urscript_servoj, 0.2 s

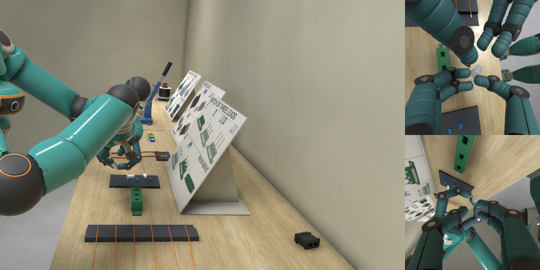R joints 56 46 -34 115 88 -71 -148, 414 -11 142, -5 72 -70, -87 -37 -32, 16, tips 0 -17 145, 12 16 146, -12 16 146. L joints 60 31 -32 101 79 -99 55, 419 25 90, -22 -43 -88, -97 18 15, 2, tips 0 11 129, 12 -11 131, -12 -6 129. Torso joints 451. Base. Camera 421 -1020 435, 21 95 -22, 98 -19 9
servoj([0.9828, 0.8013, -0.5970, 1.9991, 1.5379, -1.2461, -2.5788]) # right
rq_move(223) # right
set_thumb([0.000, -0.017, 0.145]) # right
set_index([0.012, 0.016, 0.146]) # right
set_middle([-0.012, 0.016, 0.146]) # right
servoj([1.0516, 0.5494, -0.5640, 1.7608, 1.3760, -1.7346, 0.9673]) # left
rq_move(251) # left
set_thumb([0.000, 0.011, 0.129]) # left
set_index([0.012, -0.011, 0.131]) # left
set_middle([-0.012, -0.006, 0.129]) # left
set_torso([0.451])
set_base([0.000, 0.000, 0.0000])

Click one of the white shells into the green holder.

servoj([0.9669, 0.7925, -0.6045, 2.0142, 1.5108, -1.2273, -2.5273]) # right
rq_move(222) # right
rq_move(255) # left
set_thumb([0.000, 0.009, 0.128]) # left
set_index([0.012, -0.006, 0.129]) # left
set_middle([-0.012, -0.005, 0.129]) # left
